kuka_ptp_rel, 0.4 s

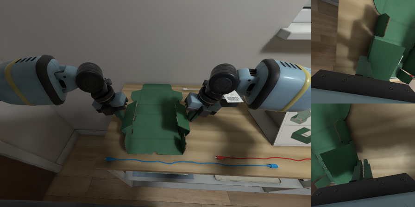R joints 126 41 -97 108 95 -72 66, 497 -132 63, 0 23 -97, -1 -97 -23, 6. L joints 130 45 -103 110 98 -68 63, 491 154 63, 0 -24 -97, 0 -97 24, 0. Torso joints 315. Base. Camera 222 3 454, 67 3 -74, 4 -100 0

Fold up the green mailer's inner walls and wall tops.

R: PTP_REL {A1 3.81, A2 3.70, A3 0.73, A4 2.82, A5 1.25, A6 -6.81, A7 -13.87}
R: GRIP(29.0)
L: PTP_REL {A1 6.86, A2 -0.09, A3 0.10, A4 -0.70, A5 3.32, A6 -10.74, A7 -14.65}
L: GRIP(21.6)
SET_torso({t1 -1.6})
